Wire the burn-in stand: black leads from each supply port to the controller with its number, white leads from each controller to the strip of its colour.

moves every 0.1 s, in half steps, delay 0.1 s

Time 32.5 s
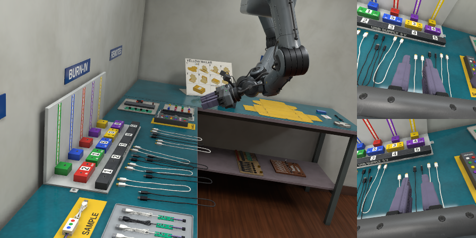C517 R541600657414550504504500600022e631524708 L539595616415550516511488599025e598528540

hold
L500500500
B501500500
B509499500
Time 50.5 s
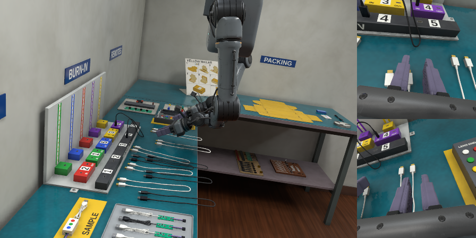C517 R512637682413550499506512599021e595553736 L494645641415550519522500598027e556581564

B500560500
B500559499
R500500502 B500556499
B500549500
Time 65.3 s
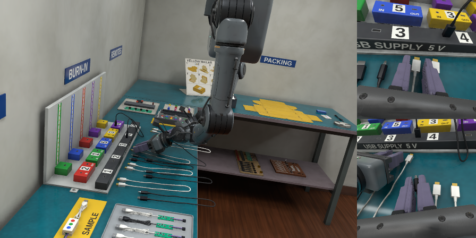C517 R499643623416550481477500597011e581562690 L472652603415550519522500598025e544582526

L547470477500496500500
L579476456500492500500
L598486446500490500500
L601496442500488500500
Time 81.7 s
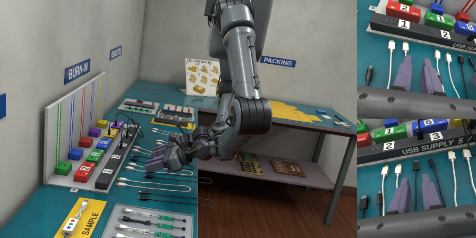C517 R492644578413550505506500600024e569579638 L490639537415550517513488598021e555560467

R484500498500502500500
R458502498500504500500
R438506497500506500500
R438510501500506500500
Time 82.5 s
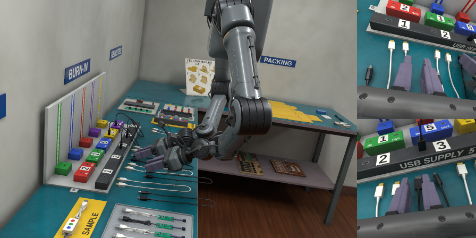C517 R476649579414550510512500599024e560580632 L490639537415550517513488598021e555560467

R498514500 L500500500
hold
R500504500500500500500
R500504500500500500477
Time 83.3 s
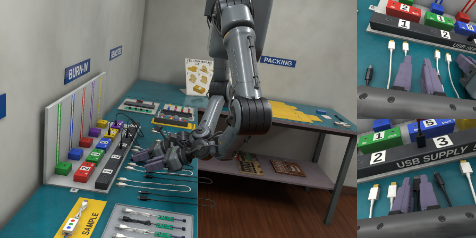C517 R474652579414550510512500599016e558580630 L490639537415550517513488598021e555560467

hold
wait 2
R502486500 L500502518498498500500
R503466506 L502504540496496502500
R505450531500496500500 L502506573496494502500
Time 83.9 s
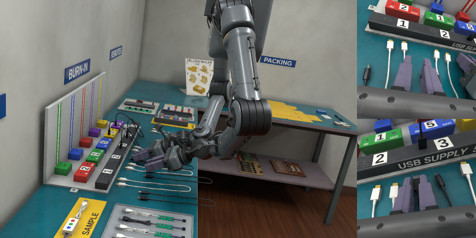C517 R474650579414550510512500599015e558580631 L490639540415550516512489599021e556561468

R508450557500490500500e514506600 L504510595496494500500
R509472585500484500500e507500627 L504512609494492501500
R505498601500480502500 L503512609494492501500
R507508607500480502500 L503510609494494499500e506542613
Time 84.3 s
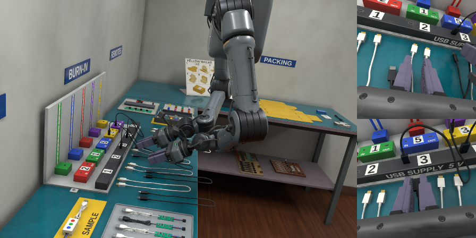C517 R476642593414550503503500600015e562581651 L491642560414550509507493600021e560572487

R505510603500480500500 L503510603494494499500
R506510597500478500500 L502510597494494501500
R505510589500478500500 L503510587494494499500
R503508565500482500500 L503506563496494500500
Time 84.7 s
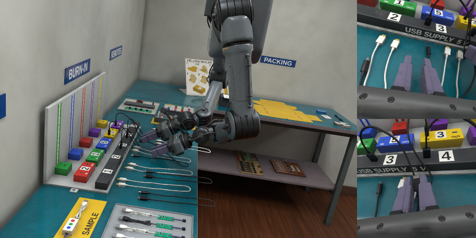C517 R478644616414550489487500599015e561574680 L492644583413550503502498600021e562579513

R500504534500486500500 L500504534496494500500
R503502510 L501504510
R502502504500498500500
L500500498
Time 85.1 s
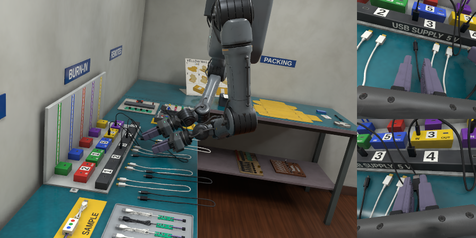C517 R478645623416550482479500598015e559568693 L492645590413550499499500600021e563580526

hold
hold
hold
L474500501500498500500
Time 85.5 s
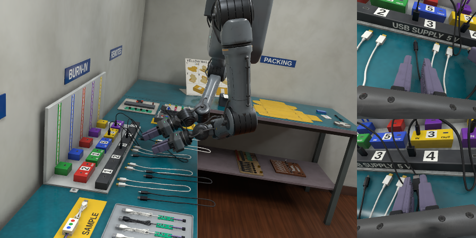C517 R478645623416550481478500598015e559567693 L492645590413550499499500600021e563580526

L445502502500494500500
L436504501500492500500
L440510498500492500500
L454524493500494500500
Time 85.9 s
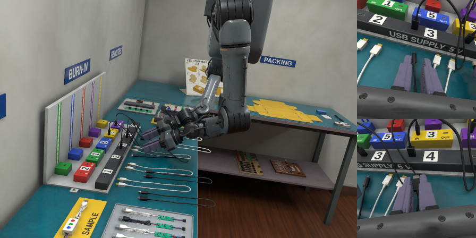C517 R478645623416550482478500598015e559567693 L481646590413550495494500600021e558580529

L466534494500494500500
L480528496
R500500500 L492518499
L498510498
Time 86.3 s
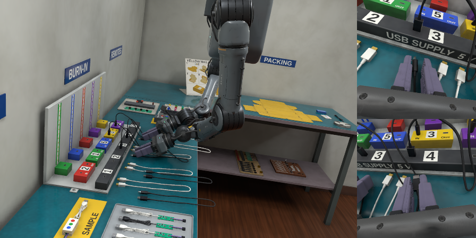C517 R478645623416550482478500598015e559567693 L474652590414550492491500600021e553581534

hold
L500502500500500498479
hold
hold
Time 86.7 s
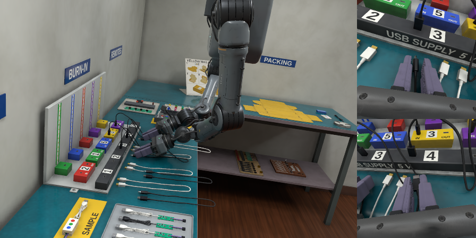C517 R478645623416550481478500598015e559567693 L474652589414550492491500600021e553581535

L500502502
hold
hold
hold
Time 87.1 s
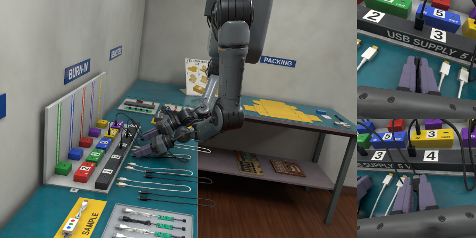C517 R478645623416550481478500598015e559567693 L474652589414550492490500600011e553581535

hold
R502492502 L500492502
R502484504496502500500 L502478502504500500500
R503472506484508496500 L504456498516492502500
R505462509469520493500 L506440497532480503500
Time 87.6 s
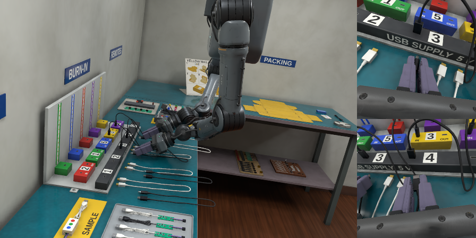C517 R478643624416550481480503598015e559567694 L475648589414550493490497599011e554581533

R505458513447536484500 L506434501556466506500
R500458516428550476500 L504432500576456508500e551488497
R496460520423558472500 L498432498581452511500e554486502
R493464523423562472500 L492434495583450511500e542488504
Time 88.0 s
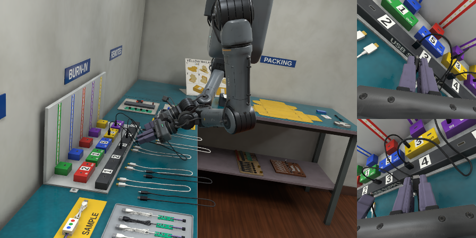C517 R479633627418554484513546588015e564563698 L476634589414551493465452581011e562580530

R489470527425566472500 L478440496584450509500
R483474530425568472500 L464448496584452509500
R479480532426570474500 L448462496584452509500
R476486534428572474500 L440474496586450509500
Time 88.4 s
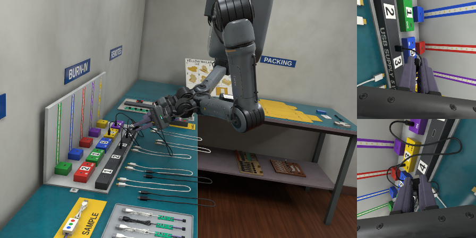C517 R476627633423563490558575531015e567559701 L470621588414550492449416519011e569577532

R474490535430574474500 L436484495586450509500e483500526
R474496535432576477500 L434492497584452509500e475504524
R472502533432580479500 L432498497584454507500e477504526
R472506533434582481500 L434506495585460499500e472506513
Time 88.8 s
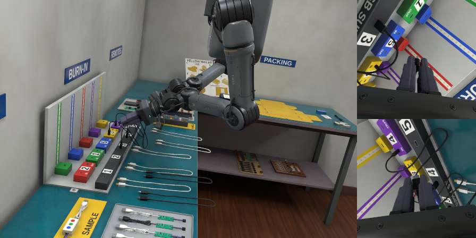C517 R471625641432573496566559454015e568558702 L455618587414550492462425446011e566577538

R477514532438584481500 L440520496583476479500e473508487
R479522528440584482500 L446534496576494462500
R482530522447578484500 L462548494560506450500
R488536521458570483500 L478558498540514446500
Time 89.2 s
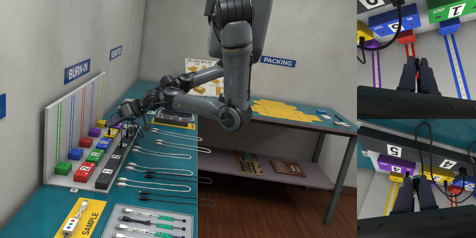C517 R465629648441581500524518405015e572562696 L442624587426566513463477410011e560579537

R490536515473546487500 L488560499513528451500
R493534509489522491500 L494556497494542461500
R495524506496508496500e491508491 L496540498492532477500
R500514502 L498524500
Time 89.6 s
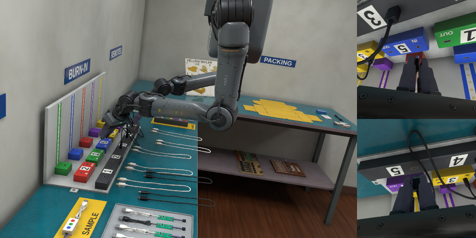C517 R464637651449586503495500400015e573569684 L439636586457585531441499419011e549581538

R504508502 L504512502
hold
hold
R498498500
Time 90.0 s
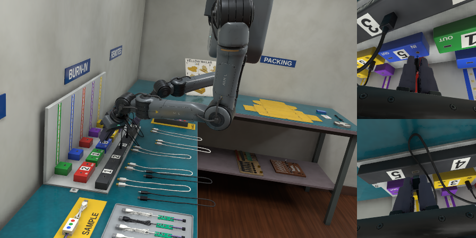C517 R464638651449586502495500400015e573569684 L439639586459585532439500421011e547581539

hold
hold
R500506500 L498506500
R502514502 L498512500
R502514502 L500512500
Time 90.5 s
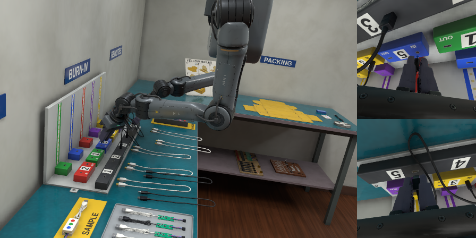C517 R464639651449586502495500400015e572569684 L439639586459585532439500421011e547581539

R502512500 L502512500
R502514500500500498500 L502514500498500498500
R504516500 L504518498
R508524501500500496500 L508528497498500496500
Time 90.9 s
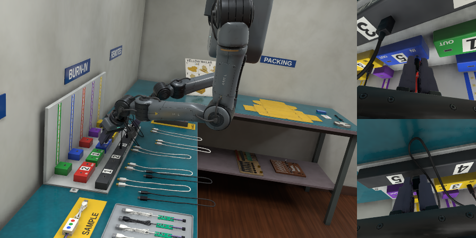C517 R464641651449586502496500400015e572569684 L439641586459586531439500421011e546581539

R512530501 L513538495499500494500
R512528501503500494500 L511534495
R512522501 L511524495
R508514501501500494500 L506516497496500496500
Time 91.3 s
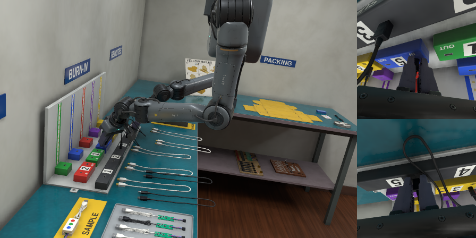C517 R464643651448586503495500400015e572569684 L439643586459585532439500421011e546580539

R504508500498500496500 L504508498498500498500
R502502500500500498500 L500502500
R500498500500500500500 L498498500498500500500
R500496500 L498496500
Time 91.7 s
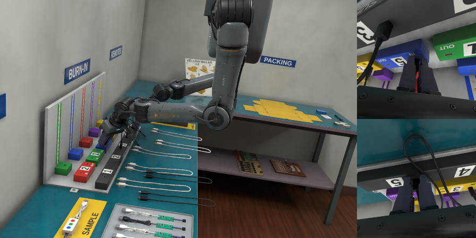C517 R464643651449586503496500400015e572570684 L439643586459585532439500421010e546581539

hold
hold
R500496500500500502512 L498496500500500500513
hold
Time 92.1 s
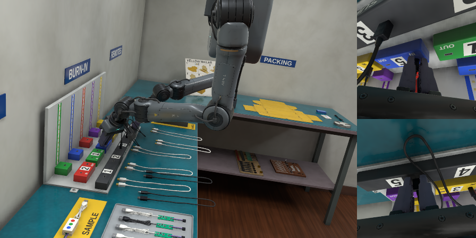C517 R464643651449586502496500400015e572570683 L439643586459586532439500421010e546581539

hold
hold
R500500500 L500498500
hold
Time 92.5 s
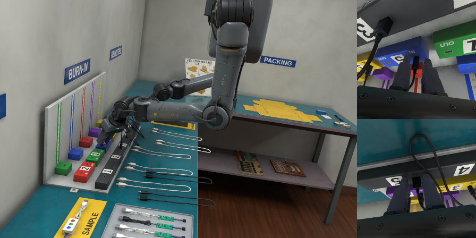C517 R464642651448586502496500400027e572569684 L439642586459586532439500421023e545581539

R504492500 L504492498
R508472499 L507472495
R518442498502498504500 L515444490503494508500
R528410497502492514500 L524412480506488519497
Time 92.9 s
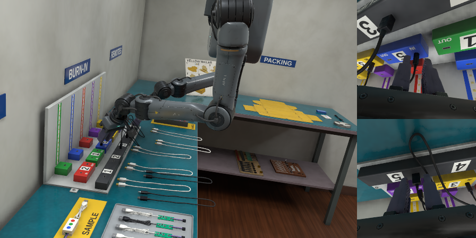C517 R465638651448585502496500400027e573568684 L440638585458585532439500421023e547581538

R535404478512476521500 L538408464497496530500e576496444
R532420445529454525500e506468543 L548424445479516542500e575492399
R524446422541444527500e493496513 L550448431467526547500e568484374
R517476417546444525500 L548476427461528542500e555476383
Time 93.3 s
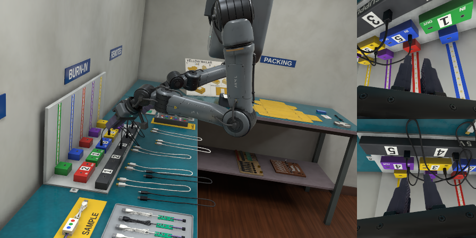C517 R472619643435576499520516403027e579560694 L448620576439574528439478424020e562580525

R512498421548448523500 L546498430458526540500
R511506417552446524500 L546508428452524539500
R513508399562440527500 L553510415439524542500
R512508387571436532500 L562512406429528541500
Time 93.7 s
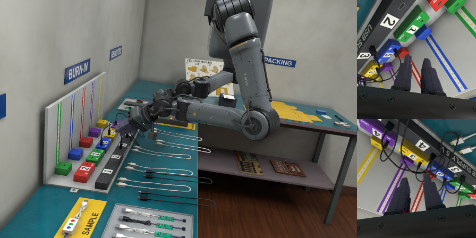C517 R474618624423564496549555433027e578566686 L459619560422560518440436452020e573573502

R515508379577436532500 L572516405420536530500
R517510379580440527500 L581524416413544521500
R524514384582446519500 L591532437412548515500
R537524393585448513500 L601540454412550511500
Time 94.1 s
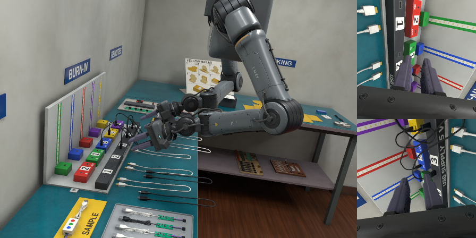C517 R477620600415551491552585492027e575574669 L473622542414550510450414509020e581561483

R561542414586450509500 L608544467411550509500
R581556436586450509500 L605546475411550509500
R593564454586450509500 L601544481411552509500
R592564464583450511500 L586536483417548507500
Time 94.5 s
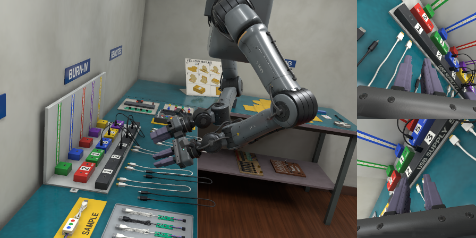C517 R492630579414550491530564571027e574578654 L499633533414550510479448583020e584552474

R586560467583450511500e502500462 L558526486437536505500
R573552474578456508500e500500460 L533516493459524504500
R550536481558468506500 L512506497480512502500
R531522489536478504500 L502502500
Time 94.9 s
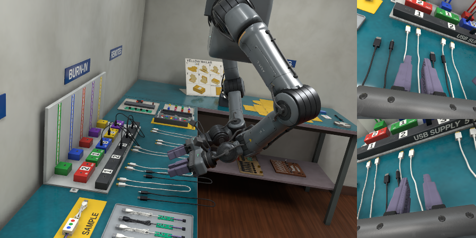C517 R510642572414550491496512599027e575577645 L511638530414550510504487599020e586550473

R512510497518490500500
hold
R498500498500500500500
hold
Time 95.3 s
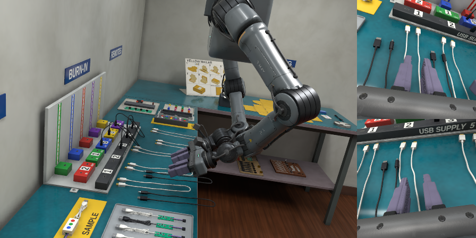C517 R513644571414550491489500599027e575577643 L511638530414550510504488599020e586550473

hold
B500501500
B500508500
R500500500 B500521500
B500534500
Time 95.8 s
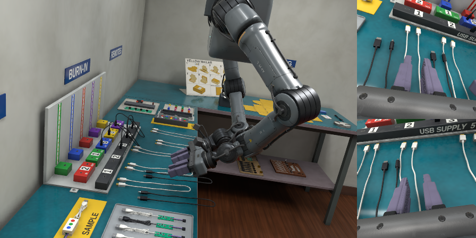C517 R513644571414550491489499599027e575577641 L511638530414550510504487599020e585550472

B500545500
B500553500
B500558500
B500561500
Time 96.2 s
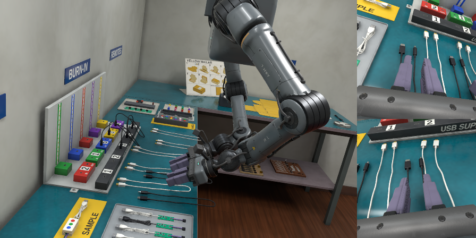C517 R512644551414550491489500599027e574577623 L510638510414550510504488599020e585550453

B500561500
B500558500
B500551500
B500543500
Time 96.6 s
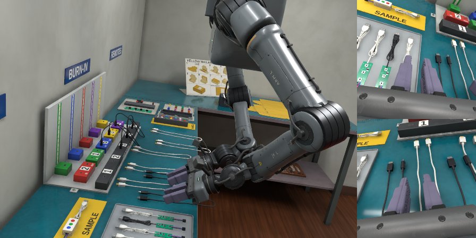C517 R510644524414550491489500599027e573577596 L509638483414550510504488599020e583550426

B500532500
B500520500
R501500506
hold
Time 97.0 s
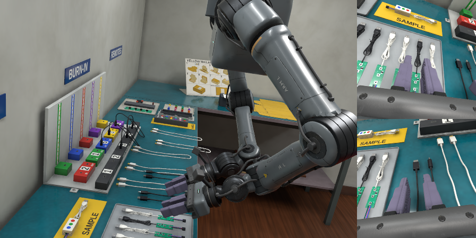C517 R510644508414550491489500599027e572577580 L508638467414550510504488599020e583550411

hold
hold
hold
hold
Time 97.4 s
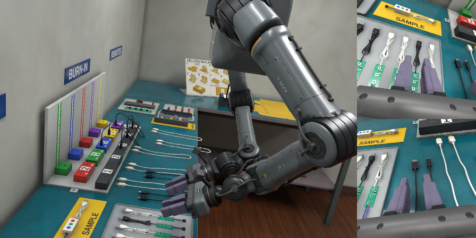C517 R510644509414550491489500599027e572577581 L508638468414550510504487599020e583550411

hold
R472502495500502500500
R447504490500504500500
R435506489500504500500
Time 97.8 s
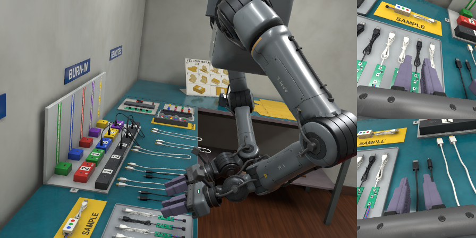C517 R508645509414550491490500599027e571578580 L508638468414550510504487599020e583550411

R440512494500504500500
R452524495500504500500
R464534496
R480530498
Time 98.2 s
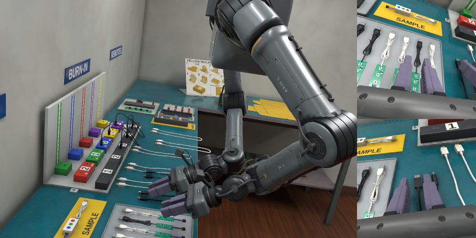C517 R495648507413550494493500600027e565579575 L508638468414550510504488599020e583550411

R492520501
hold
R500504500
R500504500500502498473
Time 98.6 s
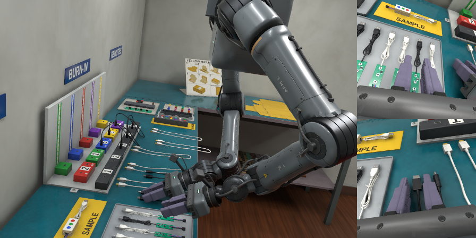C517 R492652507413549494493500600027e563579572 L508638468414550510504488599020e583550411

hold
hold
hold
hold
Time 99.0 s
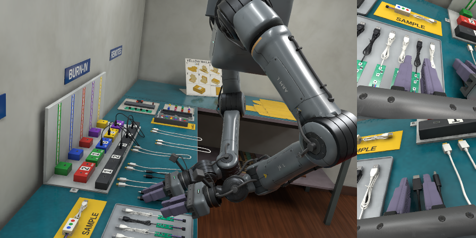C517 R492652507413550495494500600022e563579572 L508638468414550510504488599020e583550411

hold
hold
hold
R500486502 L500502516498500500500
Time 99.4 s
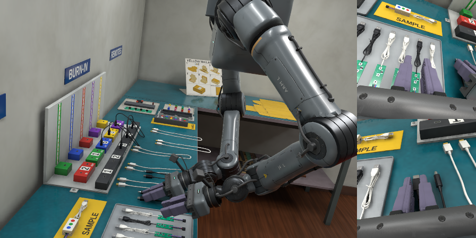C517 R492652506413550495494500600015e563579572 L508638468414550510504488599020e583550411

R501468506 L500504536496498500500
R505450529500498500500 L499510566496498502500
R508448555500494500500 L501514589494498501500
R509470583500492502500 L501514603494496499500
